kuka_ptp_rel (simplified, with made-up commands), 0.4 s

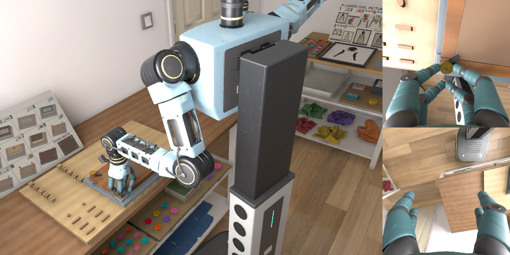R joints 20 115 -13 126 -66 83 118, 340 -371 424, 0 0 -100, 0 100 0, 112, tips 19 -66 131, 19 66 131, -19 66 131, -19 -66 131. L joints -31 0 18 123 8 -93 95, 246 328 76, 0 1 -100, 34 -94 -1, 20, tips 19 18 130, 19 -18 131, -19 -7 130, -19 4 131. Torso joints 830. Base. Camera -586 690 904, 64 -53 -55, -66 -75 -4

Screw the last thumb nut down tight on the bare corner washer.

R: PTP_REL {A1 0.18, A2 0.03, A3 -0.28, A4 0.02, A5 -0.04, A6 -0.09, A7 -0.09}
L: PTP_REL {A1 -3.34, A2 19.03, A3 -5.34, A4 -1.94, A5 13.60, A6 5.24, A7 -35.93}
L: GRIP(3.2)
L: SET_thumb({thumb_x -0.1, thumb_y -8.0, thumb_z -3.6})
L: SET_index({index_x 0.0, index_y 9.7, index_z -5.5})
L: SET_middle({middle_x 0.0, middle_y 9.8, middle_z -5.9})
L: SET_ring({ring_x 0.0, ring_y -9.6, ring_z -6.0})
